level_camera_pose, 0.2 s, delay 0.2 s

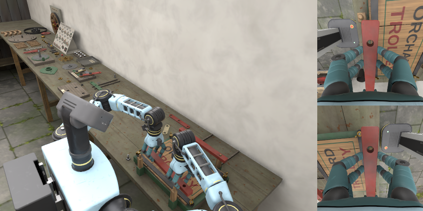R 111 788 673, 0 100 0, -81 0 -59, 24, tips 18 -19 130, 19 21 131, -19 21 131, -19 -19 130. L 3 787 819, 0 100 0, 81 0 59, 23, tips 18 19 131, 19 -20 131, -19 -20 131, -19 20 131. Base. Camera 1797, 2 53 85, 100 -3 0
R528697418500600500419500441024t500500500i500500500m500500500r500500500 L501697455500600500581500559023t500500500i500500500m500500500r500500500 B500500500

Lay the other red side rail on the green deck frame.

R526697425500600500420500441009t500516494i500474489m500475490r500524489 L499697462500600500580500559008t500484495i501528487m501527488r501476489
